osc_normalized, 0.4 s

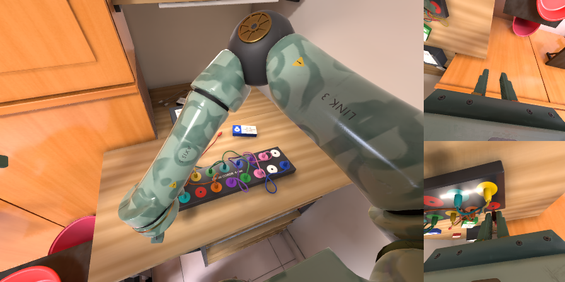R 443 28 61, 64 -2 -77, 0 100 -2, 11. L 452 273 266, 50 0 -87, 0 100 0, 26. Base. Head -20 47. Camera 178 -27 485, 64 -24 -73, -34 -94 0

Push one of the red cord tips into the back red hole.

[0.006, -0.004, -0.049, -0.009, -0.004, 0.000, 1.00, 0.000, 0.000, 0.000, 0.000, 0.000, 0.000, 0.53, 0.000, 0.000, 0.000, 0.000, 0.000]
